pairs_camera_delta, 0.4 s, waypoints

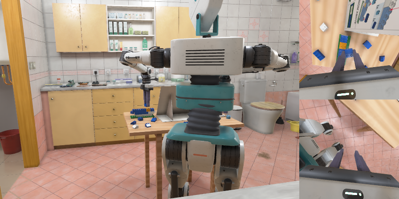R 441 76 1290, 1 98 20, 78 -13 61, 46. L -22 37 1692, 2 98 19, 51 15 -85, 30. Base. Camera 475, -1 -98 -19

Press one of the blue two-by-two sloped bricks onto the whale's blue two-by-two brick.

R: position x=+0 y=+0 z=+0 | L: position x=+35 y=-4 z=+41 rotation rx=+0.6 ry=+17.4 rz=+3.5 grip=-30
